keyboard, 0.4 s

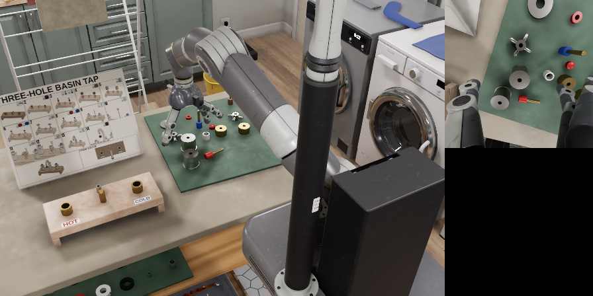R -136 957 1351, 0 100 0, 73 0 69, 152, tips 0 -92 176, 30 125 157, 0 90 178, -30 123 158. Base. Camera 1054, -1 61 79, 100 2 0

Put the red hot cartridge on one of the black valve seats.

> d2 e2 j1
